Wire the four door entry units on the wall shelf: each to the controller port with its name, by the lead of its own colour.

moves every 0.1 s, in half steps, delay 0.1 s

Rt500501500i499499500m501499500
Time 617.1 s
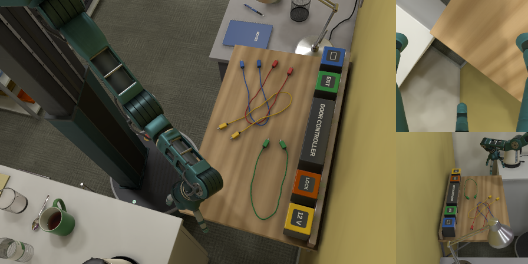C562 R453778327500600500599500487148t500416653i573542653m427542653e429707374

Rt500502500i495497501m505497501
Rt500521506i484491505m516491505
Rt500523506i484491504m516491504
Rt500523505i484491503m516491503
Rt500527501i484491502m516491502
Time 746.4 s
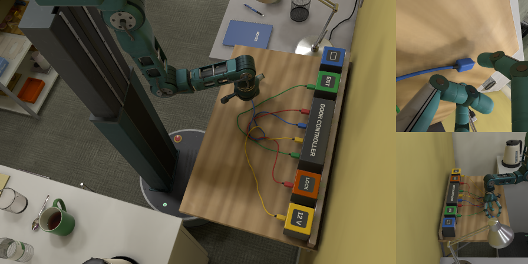C562 R501795445505579562506438578047t500530607i528516653m471517652e434741420

hold
hold
hold
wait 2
R498498502
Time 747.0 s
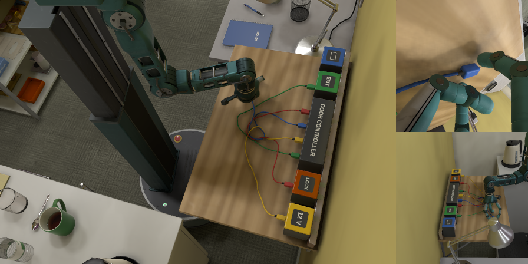C562 R501797445505579562506438578047t500530606i528516653m471517652e433741420

hold
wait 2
Ri494496502m506496502
Ri490494499m509495500
Ri489494498m510494498
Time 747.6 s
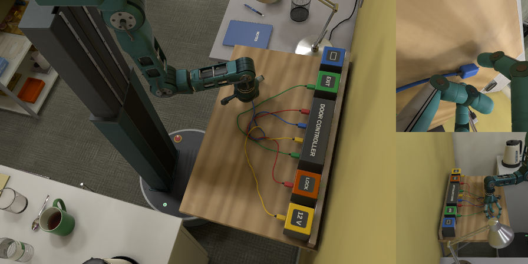C562 R501797446505579561506438578043t500530606i526515654m474515654e433741420

Ri488493496m512493496
Ri489494496m511494497
Ri489494496m510494497
Ri489494496m510494497
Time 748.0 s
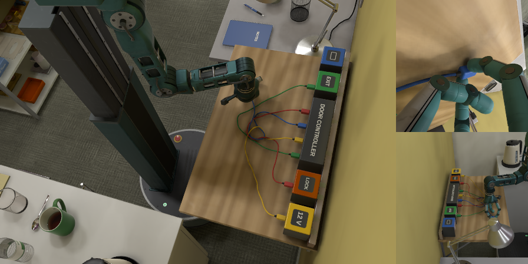C562 R501797446505579562506438578025t500530607i514508651m485509651e433741420

Rm511494496
hold
R500502500
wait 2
R500484500500502498500
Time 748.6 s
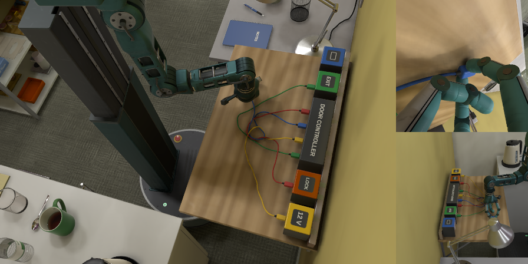C562 R501797446505579562506438578024t500530607i513508652m486508652e433741420

R500466500501508496500
R502456502503520495500
R503454504503532495500
R507454507504538497500
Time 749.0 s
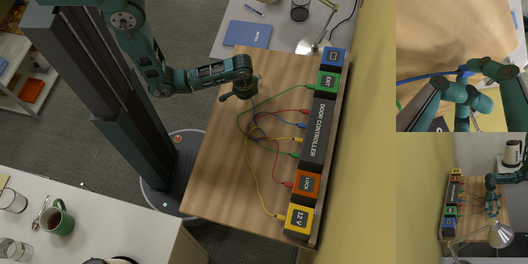C562 R502790446514578561512437577024t500530606i514508652m487508652e430741420

R512458508506538499500
R522462510506538499500
R529464513506538499500
R536468515506538499500
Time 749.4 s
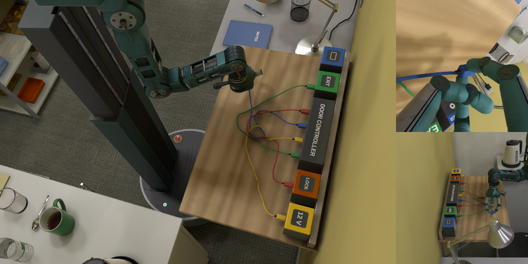C562 R505781447532575557533434568024t500530607i514508652m487508652e429741420

R540472518506538501500
R547480521506536501500
R551484520506536501500
R553488522505538503500
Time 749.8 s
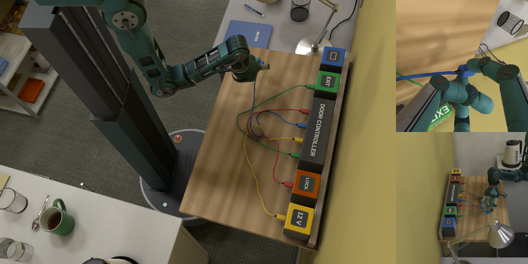C562 R515775451547573549550432554024t500530606i514508652m487508652e436741421

R556492524505538503500
R555496522505538503500
R557498521505538503500
R557498521505538505500
